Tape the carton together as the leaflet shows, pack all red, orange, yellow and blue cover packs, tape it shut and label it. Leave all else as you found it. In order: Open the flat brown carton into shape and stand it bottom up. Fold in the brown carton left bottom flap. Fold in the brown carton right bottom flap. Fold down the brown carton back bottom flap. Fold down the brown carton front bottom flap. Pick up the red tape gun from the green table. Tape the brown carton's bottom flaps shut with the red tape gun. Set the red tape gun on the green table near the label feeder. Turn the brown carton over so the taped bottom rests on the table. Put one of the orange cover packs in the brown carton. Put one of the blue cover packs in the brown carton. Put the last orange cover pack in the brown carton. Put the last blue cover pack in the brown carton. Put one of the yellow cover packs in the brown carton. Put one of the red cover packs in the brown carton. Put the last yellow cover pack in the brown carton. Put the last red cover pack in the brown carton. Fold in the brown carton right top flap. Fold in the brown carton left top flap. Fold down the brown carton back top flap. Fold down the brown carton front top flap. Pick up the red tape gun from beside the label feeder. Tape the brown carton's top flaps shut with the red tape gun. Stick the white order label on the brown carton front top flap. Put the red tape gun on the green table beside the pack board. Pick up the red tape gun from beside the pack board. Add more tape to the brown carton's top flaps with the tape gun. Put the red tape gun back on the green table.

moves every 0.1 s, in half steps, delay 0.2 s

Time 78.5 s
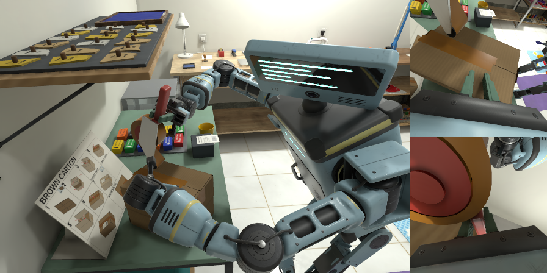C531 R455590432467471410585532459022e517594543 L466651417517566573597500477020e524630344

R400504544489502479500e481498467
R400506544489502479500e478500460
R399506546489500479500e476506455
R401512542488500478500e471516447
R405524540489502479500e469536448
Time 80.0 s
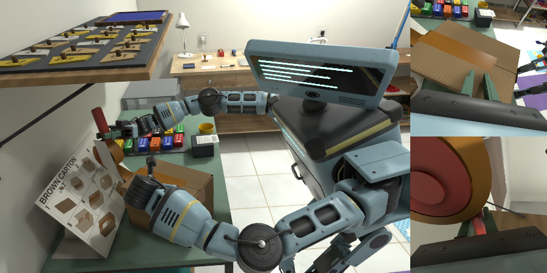C531 R404620454454470417589484457022e503617516 L465651417517566573597500477020e524630344

hold
hold
R516500489498500499500
R534500479498500496500e510474544
R536498480e511474540
R527498486
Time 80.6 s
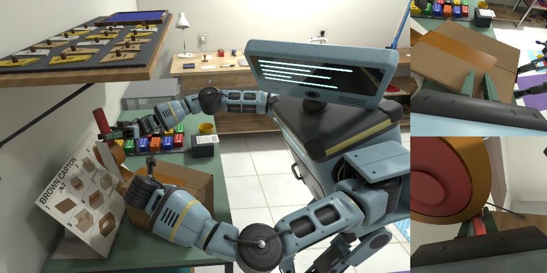C531 R408620452453470417588482457022e504615521 L465651417517566573597500477020e524630344

R512500491
hold
R498498499
hold
R500498500
R504500498
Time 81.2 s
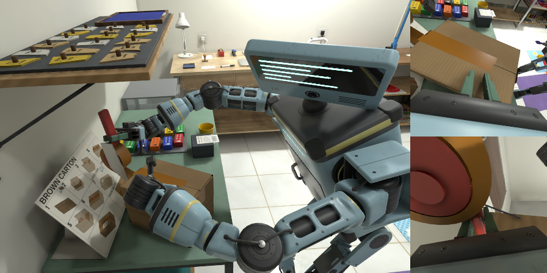C531 R412620450453470417588482457022e505613525 L466651417517566573597500477020e524630344

R508500495
hold
hold
hold
R499484497
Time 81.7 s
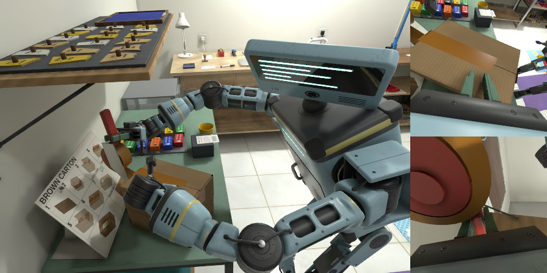C531 R413620450453470417588484456022e506613526 L465651417517566573597500477020e524630344

R500468496
R502458497
R502460497
R502460497
R502462497
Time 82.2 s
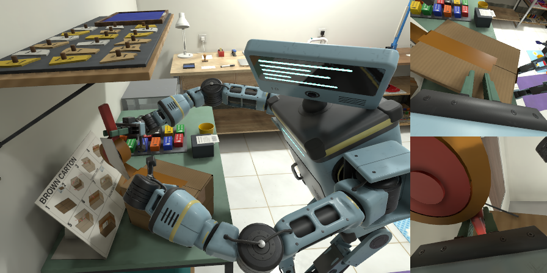C531 R413613450453470417588484456022e506609527 L465651417517566573597500477020e524630344

R506462494500498500500
R514466490502498504500
R523468486503500507500e509474512
R530474486505500510500
R536482480506500513500
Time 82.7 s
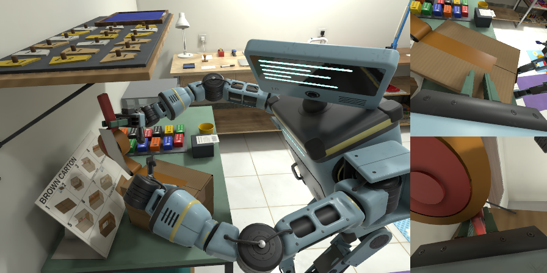C531 R416604448455470416589487456022e508603529 L466651417517566573597500477020e524630344

R536492480506500513500
R531504484507500511500
R521512489505498510500
R509510494
hold
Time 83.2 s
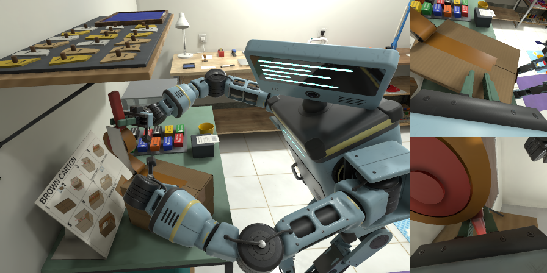C531 R425602444458469415590499456022e510602534 L466651417517566573597500477020e524630344

hold
hold
R523508486505500508500
R547508473508500514500
R558510467509500515500e510506522
R557512469509500515500e509504520
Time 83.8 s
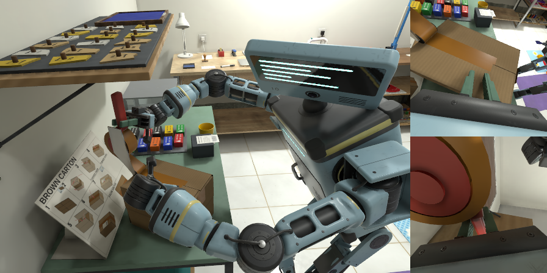C531 R429602442460469414590503457022e511603536 L466651417517566573597500477020e524630344

R557514469509500515500e511506521
R557514469509500515500e509512520
R557516469509500515500e507514516
R558516467508500514500e504516512
R558516467508500514500e502518508
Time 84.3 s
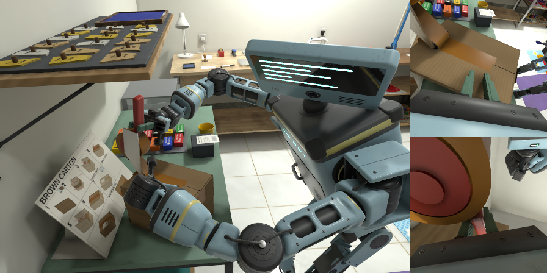C531 R445601434464470412588521457022e513604541 L466651417517566573597500477020e524630344

R554516470509500512500e504512509
R553518471509498512500
R551520470507498511500
R550522472507500511500
R549526474507500511500
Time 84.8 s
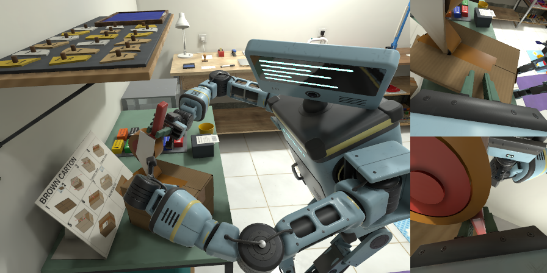C531 R460602426469472409583538459022e514607543 L466651417517566573597500477020e524630344

R547526473508498510500
R547528473506498509500e495502492
R547526473506500509500
R548526471506500509500
R548524471506500509500
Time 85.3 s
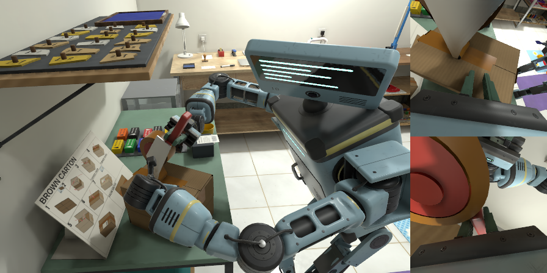C531 R474606419473474407576554463023e513608542 L466651417517566573597500477020e524630344

R547522473506500509500
R547522473506498509500
R546520474506498509500
R528514485
R509508494
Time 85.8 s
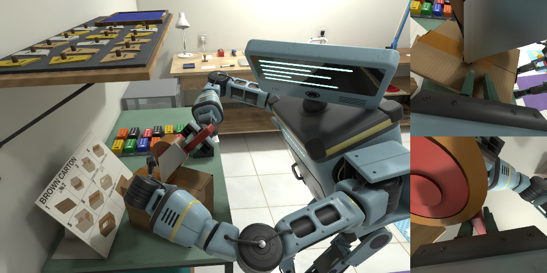C531 R487610412476478405567566467023e512604538 L466651417517566573597500477020e524630344

hold
hold
R515514491501500503500
R536524480505500510500
R544526475505500510500
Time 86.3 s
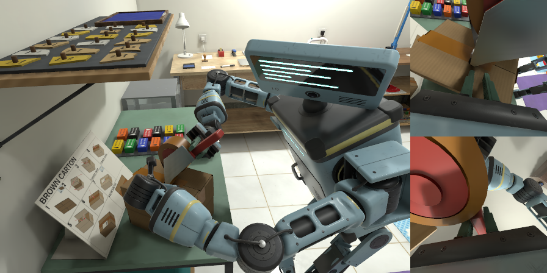C531 R491611410477479405564570469023e511603537 L466651417517566573597500477020e524630344

R544526475506500509500
R544528475506500509500
R545528476506500509500
R544528475505500510500
R544528475505500510500e488486455
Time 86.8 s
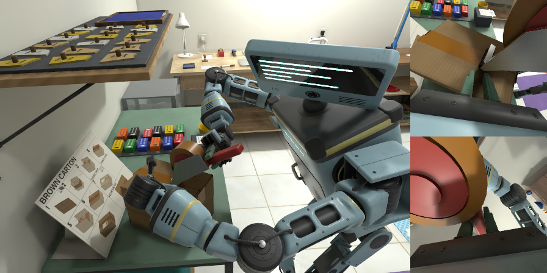C531 R503617404480483404553581474023e509598529 L466651417517566573597500477020e524630344

R544528475505498510500
R544528475506498509500
R542528477506500509500
R542528477505500510500
R541528476505500510500
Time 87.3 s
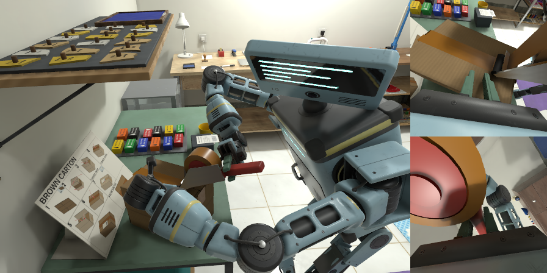C531 R516624398482488402541589481023e506594517 L466651417517566573597500477020e524630344

R542526477505500510500
R542526477504500509500
R540524478504498509500
R539520479503498507500
R532514482502500504500
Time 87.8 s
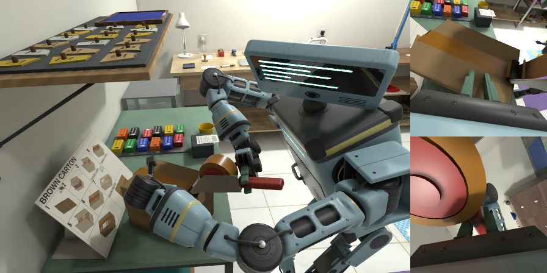C531 R527631392484492402528595487023e505592502 L466651417517566573597500477020e524630344

R531512484502500501500
R527510484501500503500
R516508489
R505508496
R493506503
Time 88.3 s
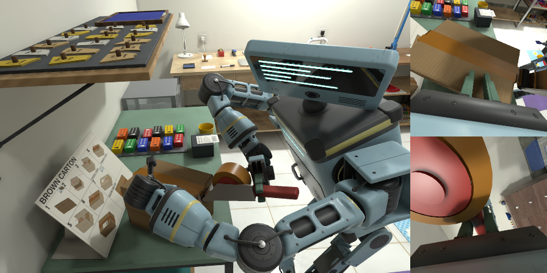C531 R535634388484493402525596489022e505594492 L466651417517566573597500477020e524630343

R487502506
R484500507502500504500
R487498506
R491498504
hold
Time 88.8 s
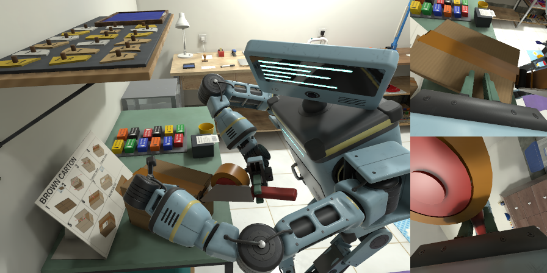C531 R533635389484493402524597490022e504594494 L466651417517566573597500477020e524630344

hold
hold
R494500501
R491500504
hold
hold
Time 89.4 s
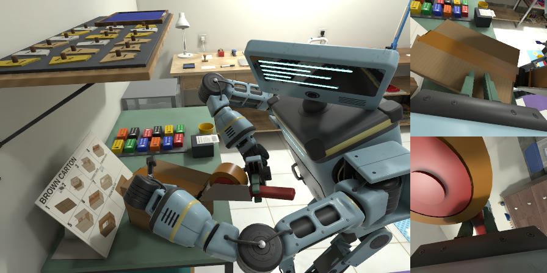C531 R532635390484493401525596489022e504594496 L466651417517566573597500477020e524630343

hold
R494516501
R494532501
R493540503
R493540503
R493540500e497524486
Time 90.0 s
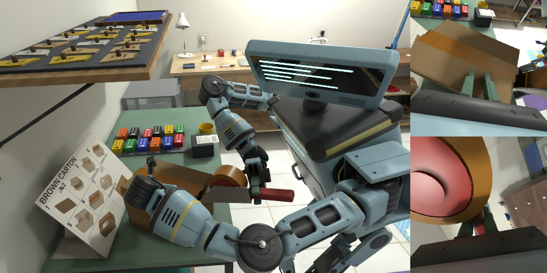C531 R532639390484493402525596489022e503599494 L466651417517566573597500477020e524630343

R489532503502502501500e498520492
R474500512494500487500e498512527
R455464524485500472500e499508563
R444444529482502465500e502500577
R445442527481500462500e505500571
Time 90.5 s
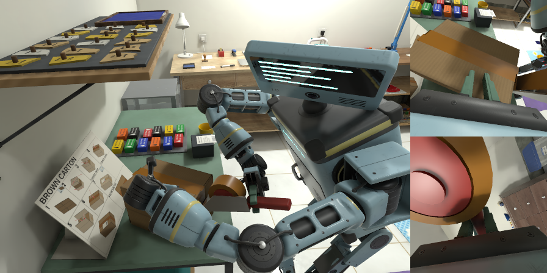C531 R529644391483490402534593485022e502605499 L466651417517566573597500477020e524630343

R447442526479500461500e507498565
R444442526481500462500e511500563
R445440527481500462500e513502559
R453444523480500464500e510502548
R493454503488500478500e503488511
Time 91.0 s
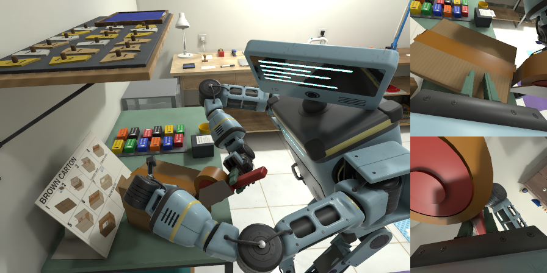C531 R515629398477480405565569469022e504606517 L466651417517566573597500477020e524630344

R528458485495500492500e499474476
R532448482498500496500e501460475
R512436491498500496500
R500456500
R499484502
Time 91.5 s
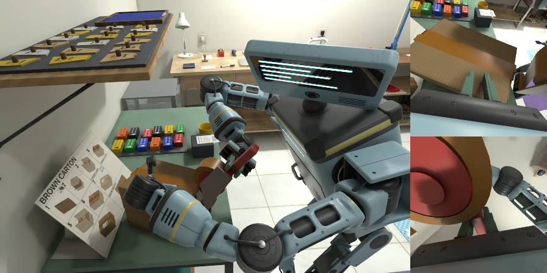C531 R516615398473475407575555464022e505599516 L466651416517566573597500477020e524630344

hold
hold
hold
hold
R481464519 L494474482
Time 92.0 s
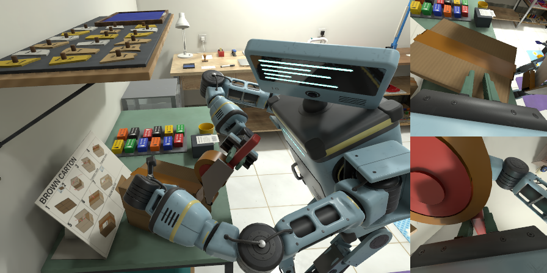C531 R516612398473475407576554464022e505598517 L466651417517566573597500477020e524630344

R463432541 L490434466
R448428562501500506500 L491398469
R442450575502500508500 L499400476497498501500
R433460581504500509500 L504408474496492500500
R433466581505500508500 L513428468490482496500
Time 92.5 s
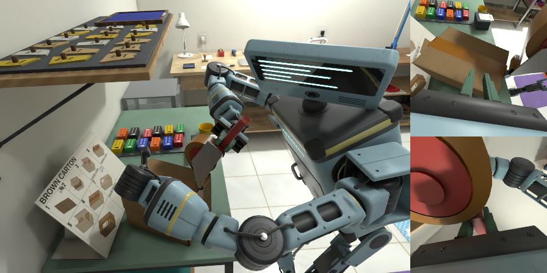C531 R506599409474475407574556464022e513593535 L464634410517567572597500477020e523620343

R444474579502500508500 L531456458484466495500
R457484574500500507500 L546482448481454493500
R471500569498502508500 L552494445483454494500
R488516565498502508500 L550494449486458496500
R498526564496500507500e541562544 L547494454489460495500
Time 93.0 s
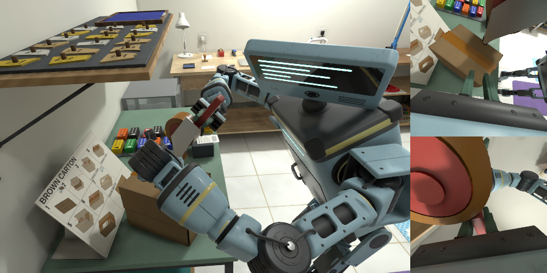C531 R492594430475475407571561465022e525606556 L473623399498576565599495509020e532614325

R501528567493498507500e546542543 L548494452489462495500e556482440
R504536570490498508500e554524545 L554492444490456496500
R509540576489498510500e559516541 L559490438491452499500
R510550583487498513500e560514540 L565490432491446499500
R509562592483498516500 L568488427493438500500
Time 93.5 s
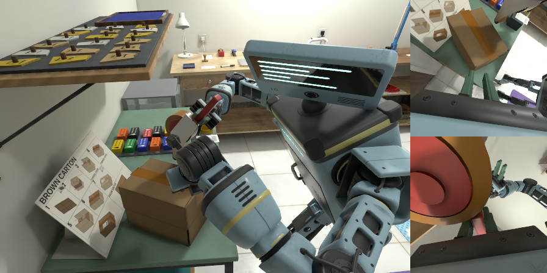C531 R492603449477467409567562460022e539616569 L487621384476582552587495548020e550610308

R509576581476498520500 L568490427496434502500
R510590556467498527500 L565488429499434506500
R505574529472498523500 L545492450500452504500
R501538510 L519496477501478503500
R500506500
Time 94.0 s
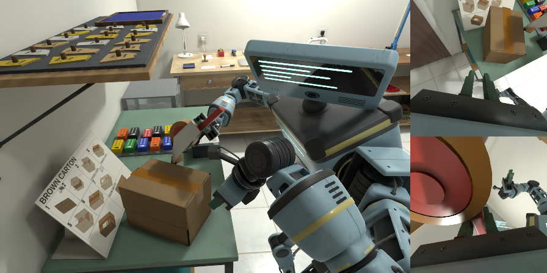C531 R494623467485444418557562447022e544626571 L504618367450582528549500587020e572607296

hold
hold
B500502497
B502507488
R501498498 B503513475
B505520463
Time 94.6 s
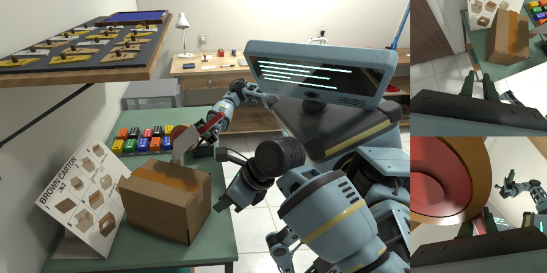C531 R495624468486443419557562446022e545626571 L504618367449582527548500588020e571607295

B507525453
B508529445
B509532439
B510534436
L501500498500498500500 B510534435
